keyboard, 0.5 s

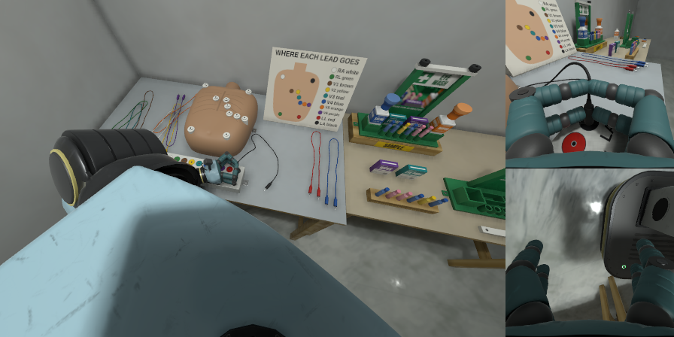R 158 929 -327, -3 100 -4, -80 0 60, 112, tips 19 -66 131, 19 66 131, -19 66 131, -19 -66 131. L -44 578 322, 95 6 31, 31 1 -95, 0, tips 19 4 108, 19 -7 108, -19 -11 107, -19 10 107. Base. Head 40 62. Camera 1439, 0 88 47, 100 0 0

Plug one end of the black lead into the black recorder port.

L> a8 r5 s2 z21 thumb 0 24 8 index 0 -26 12 middle 0 -20 11 ring 0 21 11
